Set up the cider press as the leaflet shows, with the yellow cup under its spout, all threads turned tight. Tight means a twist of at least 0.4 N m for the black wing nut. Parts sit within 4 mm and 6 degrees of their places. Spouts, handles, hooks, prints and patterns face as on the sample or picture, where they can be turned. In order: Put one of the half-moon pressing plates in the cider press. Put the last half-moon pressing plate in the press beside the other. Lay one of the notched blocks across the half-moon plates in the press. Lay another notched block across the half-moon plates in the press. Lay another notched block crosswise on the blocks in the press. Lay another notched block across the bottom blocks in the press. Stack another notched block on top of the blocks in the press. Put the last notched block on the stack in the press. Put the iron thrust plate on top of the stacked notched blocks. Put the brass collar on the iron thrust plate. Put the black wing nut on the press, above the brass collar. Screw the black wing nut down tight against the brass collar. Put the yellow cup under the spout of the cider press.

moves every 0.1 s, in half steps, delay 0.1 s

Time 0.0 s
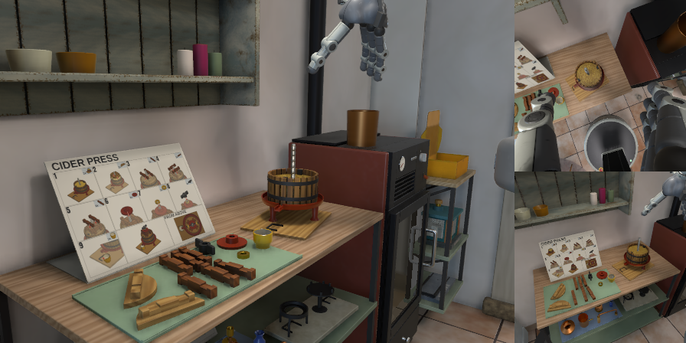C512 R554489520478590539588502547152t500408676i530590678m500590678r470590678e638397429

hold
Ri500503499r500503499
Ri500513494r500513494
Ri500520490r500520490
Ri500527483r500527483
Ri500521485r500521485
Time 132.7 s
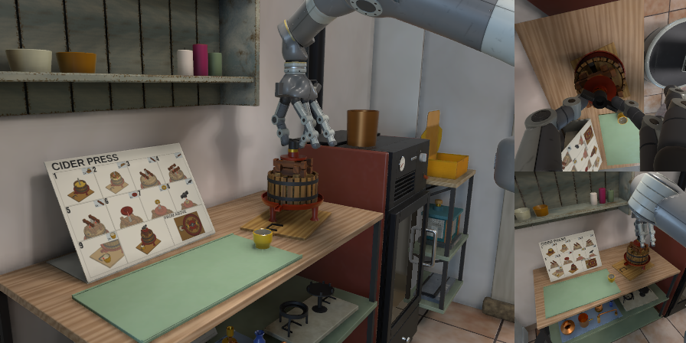C512 R525537539500600500563500423041t500466676i530610668m500530678r470609668e552456445

Rt500503499i500497502m500496499r500498502
Ri500502499m500497499r500503499
Ri500506496r500506496
Ri500507496m500496499r500506496
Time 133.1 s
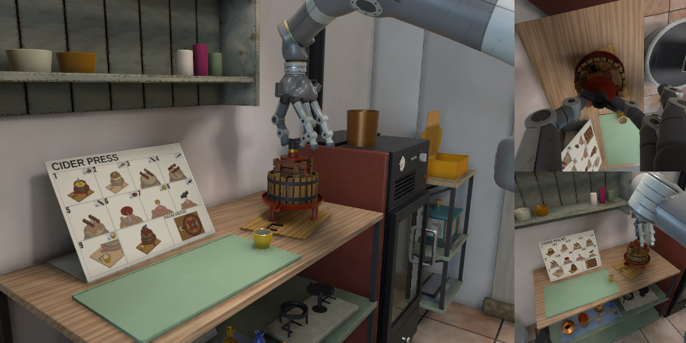C512 R525537539500600500563500423042t500466676i530606671m500531678r470607670e552456445

Rt500505499i500503498m500493498r500502498
R502498499500514500500t500506499i500496502m500491498r500496502
R502498499500534500500r500493504
R502500499500544500500i500493504m500492498
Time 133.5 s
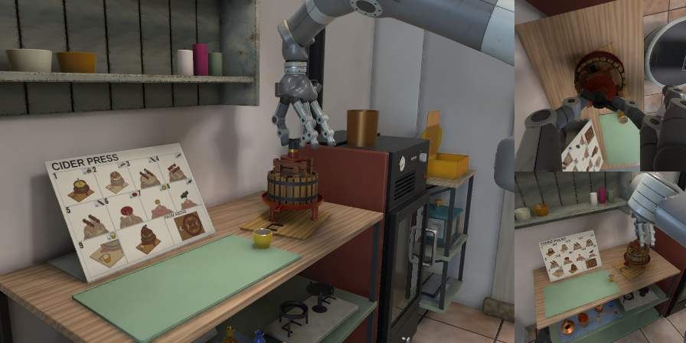C512 R525537539500600500560500420041t500466676i530609669m500531678r470609668e551457444

R500502500500542500500t500506499i500494503m500494499r500495503
R500504500500532500500t500505499i500497502m500495499r500498501
Ri500502499m500496499r500502499e493516498
Rt500504499i500506497r500505498
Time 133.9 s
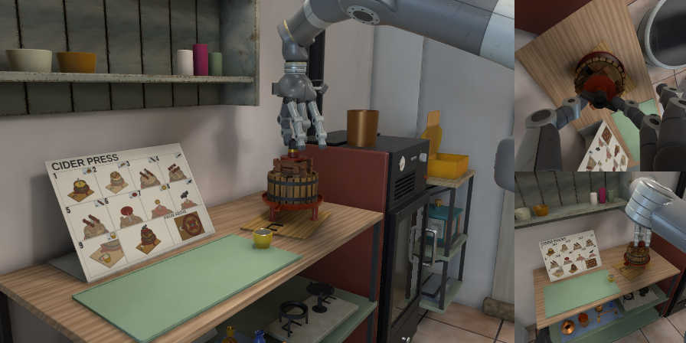C512 R525537539500600500536500407042t500466676i530602673m500531678r470603672e550460444

Ri500507496m500496499r500507496
Rm500495499
R502502499500496500500t500506499i500500499m500493499r500499500
R502500499500482500500i500496502m500492498r500496503
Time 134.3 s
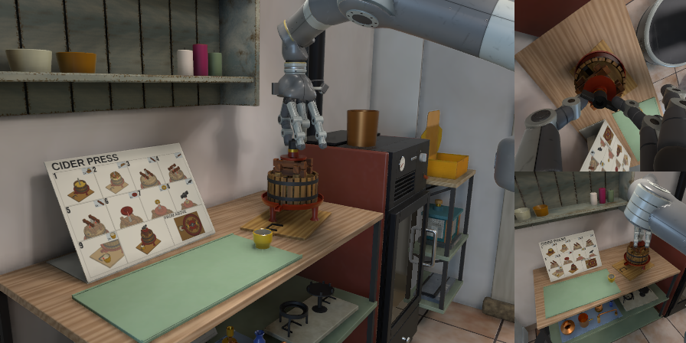C512 R525537539500600500536500407042t500466676i530609669m500531678r470609669e549461443

R502498499500470500500i500494503r500494504
R501496502500466500500t500504499i500496502m500496499r500496502
R501482502500474500500t500503499i500501500r500500499
R500460500t500499500i500505498m500503501r500505497
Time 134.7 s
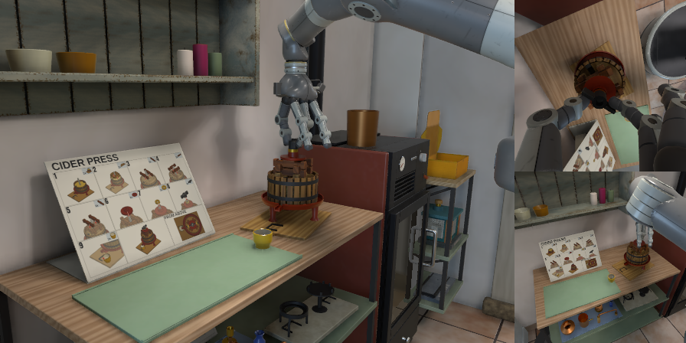C512 R525537539500600500554500416032t500470675i530604671m500525676r470604672e551458444

R495456488502492496500t500498500i500506497m500504501r500507496
R488474471507484489500t500493501i500510494m500508501r500510494
R476498450511478485500t500489501i500514489m500512501r500513490
R470520434513474481500t500488501i500512490m500512501r500513490
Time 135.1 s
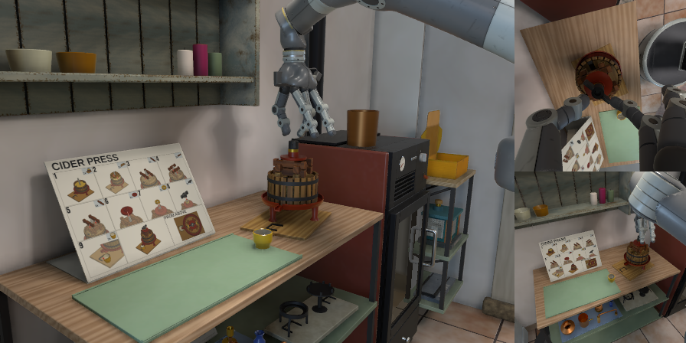C512 R524529536503600503563500422037t500468675i530611668m500529677r470610668e552454441

R466536426516474481500t500492500i500505496r500510492
R463546423517474483500i500509492
R464552421517474483500i500508493
R464558421518476482500i500504496e492564399
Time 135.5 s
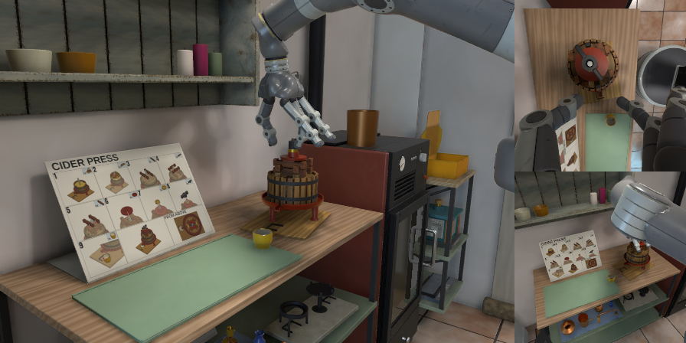C512 R517536521515598516577499436059t500458676i530621661m500540678r470624658e549459421

R465562422521476482500
R466566424521476485500
R470566425522476486500
R474570427524476488500
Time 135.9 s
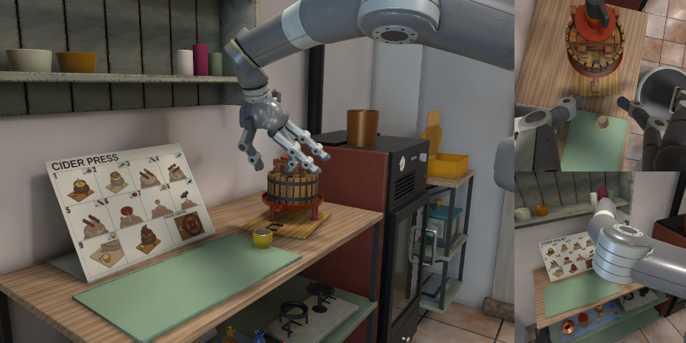C512 R509550504522591534588497452060t500457676i530624657m500540678r470624657e548474399

R477572430522476489500
R481572435522478489500
R487566445519480492500
R493552458515484495500
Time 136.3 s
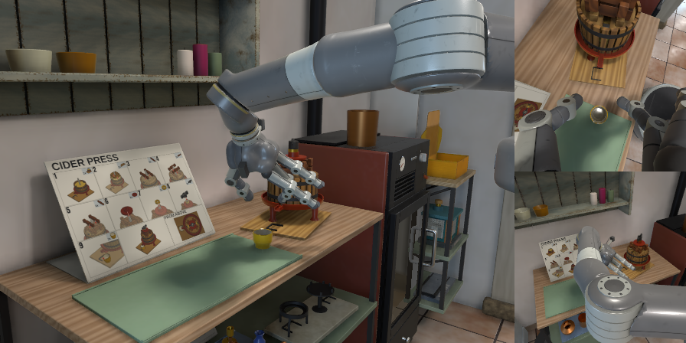C512 R504565489522581554595495468060t500457676i530625657m500540678r470624657e554492380

R498532476509490498500
R501514492
R500504497500498500500
hold
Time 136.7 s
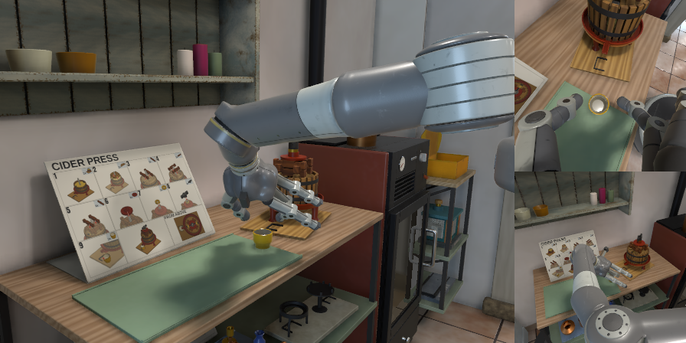C512 R503573483520576561597495475060t500457676i530625657m500540678r470624657e558500373

hold
hold
hold
R498500501
hold
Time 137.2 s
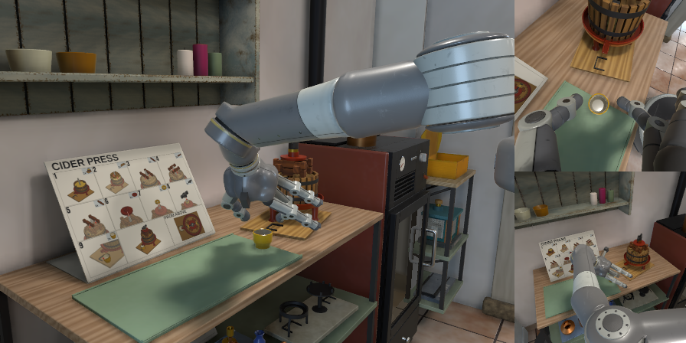C512 R503573483519577561597495476060t500457676i530625657m500540678r470624657e558500373

hold
R501500502
hold
R500504500
R500516500
R503528500
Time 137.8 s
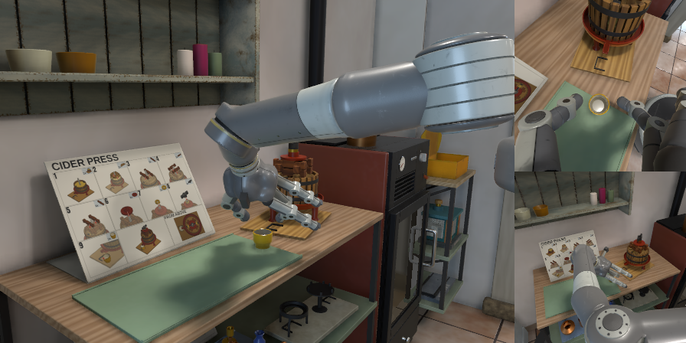C512 R503574483519577561597495476060t500457676i530625657m500540678r470624657e558500373

R503532500
R501532502t500504500m500495500
R501534502t500505500
R502532499t500505500m500495500
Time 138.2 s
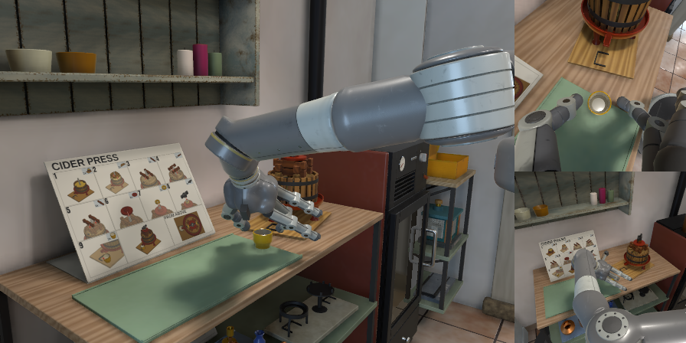C512 R503580483519576562597495476059t500457676i530625657m500540678r470624657e558504374

R500518497t500505500m500494500
R500504500t500505500m500494500
Rt500505500m500494500
Rt500505500m500494500
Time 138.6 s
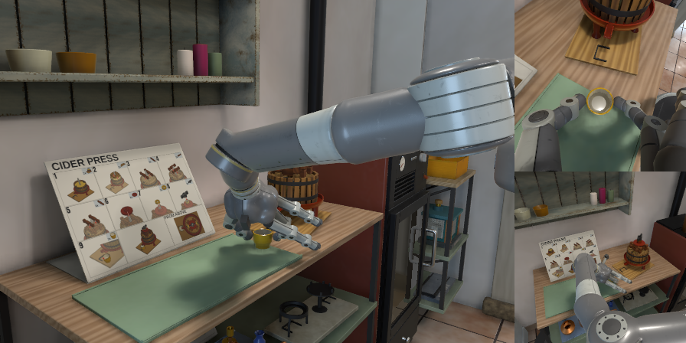C512 R503585483519576562597495476046t500463676i530625657m500532678r470624657e558507374

Rt500505500m500498500
Rt500503499i500499501m500494498r500499501
Rt500506498i500494505m500489496r500494505
Rt500509497i500493506m500483494r500493506
Ri500492506m500485495r500492506
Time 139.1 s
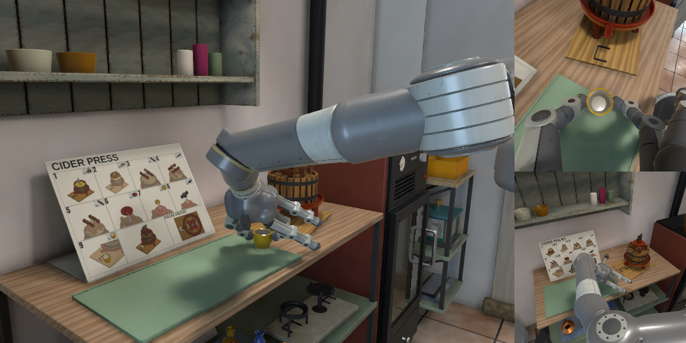C512 R503585483519577561597495476040t500466676i530623658m500529678r470623658e558507374

R500498500t500510497i500492506m500485496r500492506
R500490500i500492506r500492506
R500482500i500492505r500492505
R500470500i500492505r500492505
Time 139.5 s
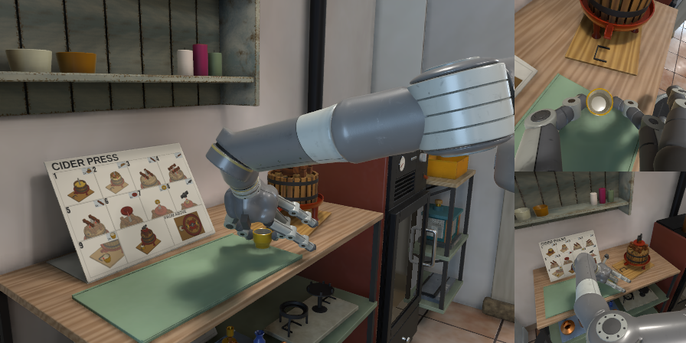C512 R503584483519577561597495476039t500466675i530613666m500529678r470613666e558506374

R500462500i500492505r500492505
R500458500i500492505r500492505
R500460500i500492504r500492504
R500474500i500493504r500494503
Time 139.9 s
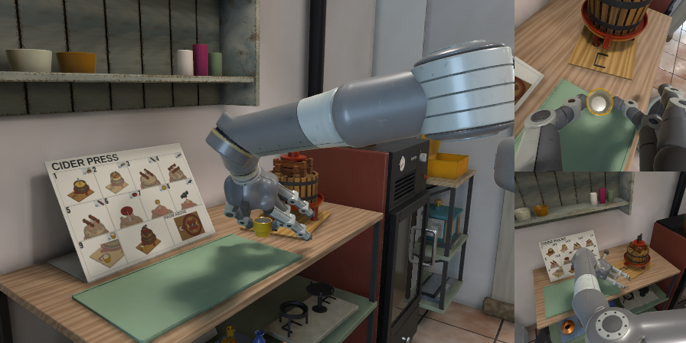C512 R503576483519577561597495476039t500467675i530603672m500529678r470603672e558502373

Ri500494503r500495502
hold
hold
R512506529500498500500
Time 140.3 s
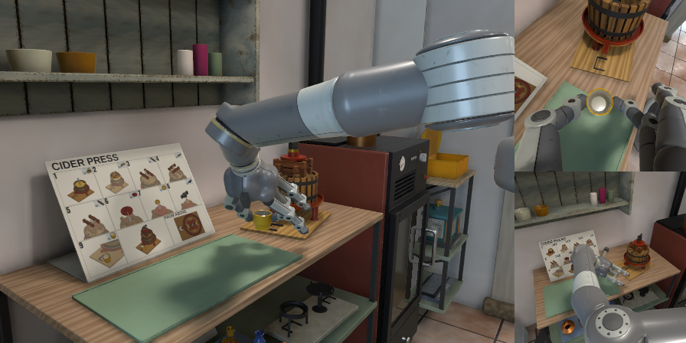C512 R503573483519577561597495476039t500467675i530595676m500529678r470596676e558500373

R527514559500494500500
R539526577500494500500e484512527
R542532577500494500500
R539532564500494500500
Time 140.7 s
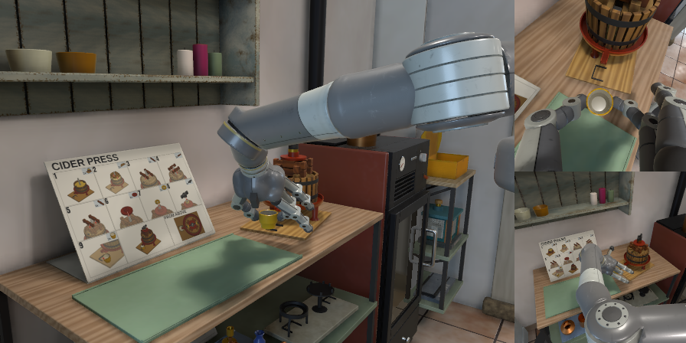C512 R508577494518577562598495479039t500467675i530595676m500529678r470596676e556501376

R533524545
R520512523
hold
hold
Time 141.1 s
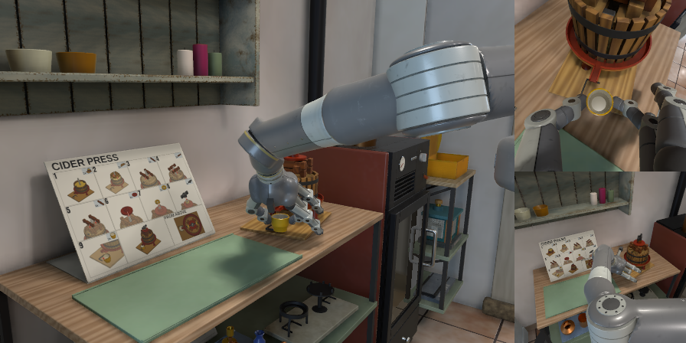C512 R515582504516577562598495481039t500467675i530595676m500529678r470596676e554502381

hold
R497500515
R492500531
R490500538
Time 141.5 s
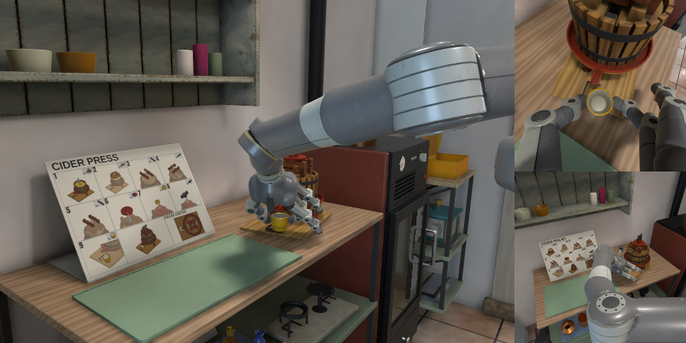C512 R514582507516577562598495481039t500467675i530595676m500529678r470596676e553502382

R492498533
R494500518
R500504506
R500508500
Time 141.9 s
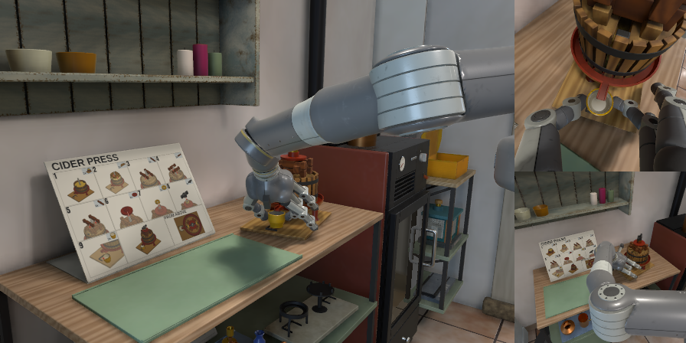C512 R513583512516577562598494481039t500467675i530595676m500529678r470596676e550503388

R500508500
R500506500
hold
hold
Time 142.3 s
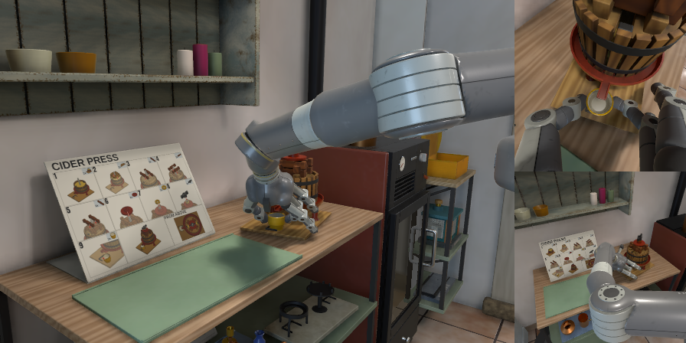C512 R513584512516577562598495481039t500467675i530595676m500529678r470596676e550504388

Rt500505499m500492498
Rt500499500m500499500
Rt500498500m500501500
Rt500497500m500502500
Rt500496500m500503500
Rt500492500i500508496m500510500r500508496
Ri500517491r500518490
R500498500t500495500i500517490r500520488
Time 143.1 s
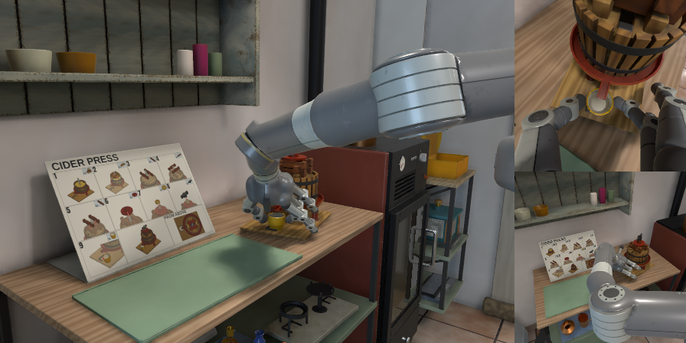C512 R513584512516577562598495481049t500462675i530597676m500534678r470597675e550503388

Ri500516489r500518488
Ri500513490r500512491
Ri500511491r500507494
Rr500504496
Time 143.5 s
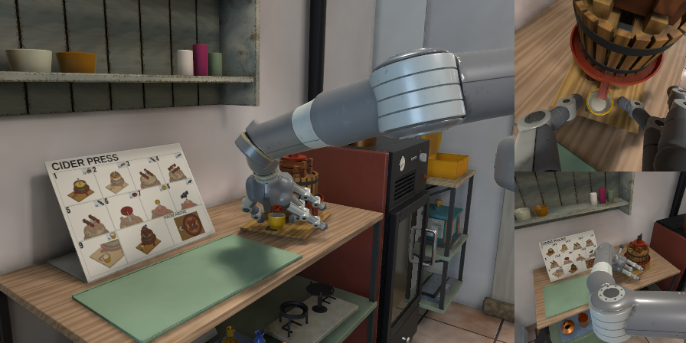C512 R512584512516577562598495481060t500457675i530617663m500541678r470620661e550503388

hold
R500498500
Ri500501499
hold
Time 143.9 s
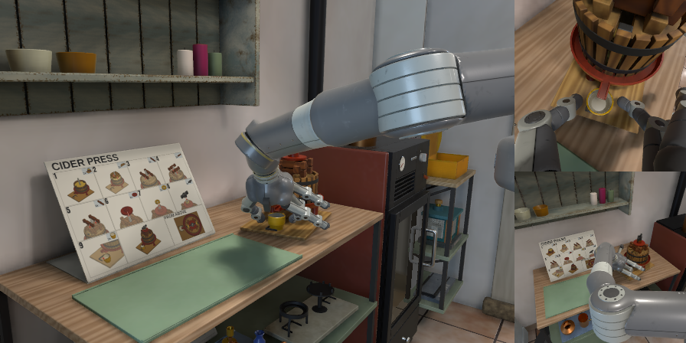C512 R512584512516577562598495481060t500457675i530624657m500541678r470624657e550503388

R498492489
R494478468
R492460457
R493446461
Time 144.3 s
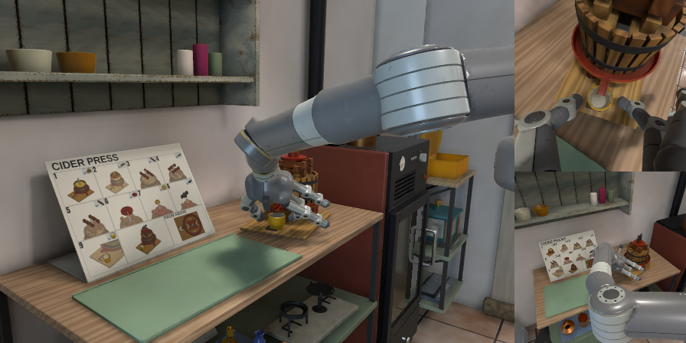C512 R512581509516577562598495481060t500457675i530624657m500541678r470624657e551502385

R493430464
R489414462
R485410455502500499500
R484416448
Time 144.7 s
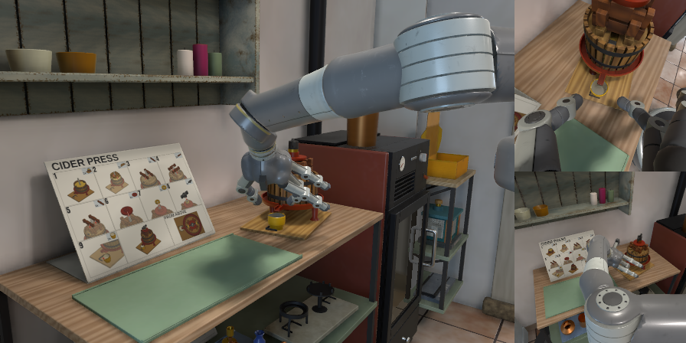C512 R510566500516577562598495482060t500457675i530625657m500541678r470624657e555493378

R489430447
R499446453
R502466469
R501486486
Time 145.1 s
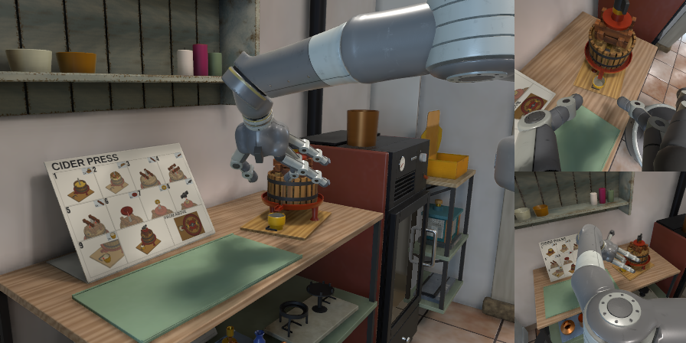C512 R508550489515576563598495482060t500457675i530625657m500541678r470624657e560485371

hold
R500502503498500501500
R501500502
hold
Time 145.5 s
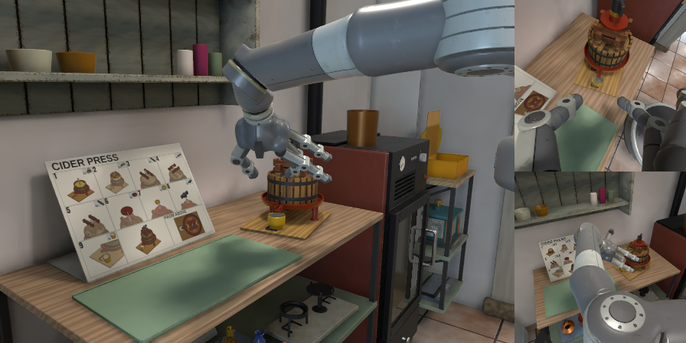C512 R508549487516576563598495482060t500457675i530625657m500541678r470624657e561484370

hold
hold
hold
hold
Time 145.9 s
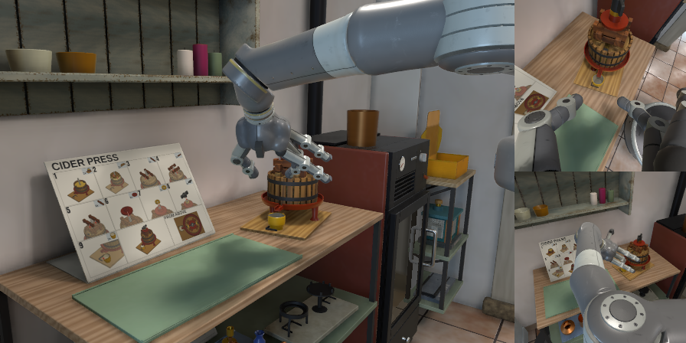C512 R508548487515577562598495482060t500457675i530625657m500541678r470624657e561483370

hold
R500500500
hold
hold
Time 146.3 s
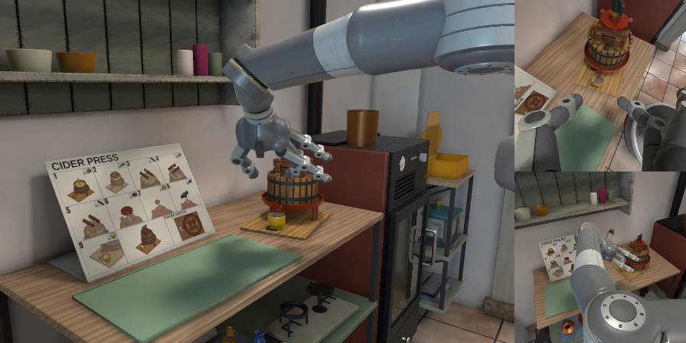C512 R508548487515577562598495482060t500457675i530625657m500541678r470624657e561483370

done
